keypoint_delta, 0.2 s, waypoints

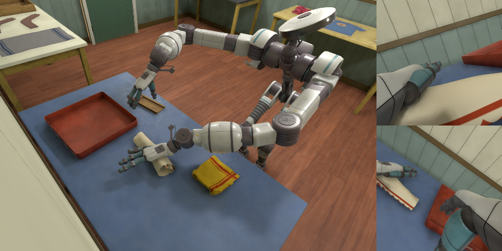R -183 748 933, -6 100 -6, -70 -8 -71, 119, tips 21 -14 152, 30 130 154, 6 131 154. L -158 889 617, -50 86 -7, 69 45 57, 35, tips 72 -128 92, 38 -177 120, 6 -190 126. Base. Camera 877, 5 70 71, 100 -8 0

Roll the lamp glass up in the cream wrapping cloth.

R499501498501498502501500502t500500500i500499500m500500500 L474502480493497496500499500t499500500m500501500 B500500500
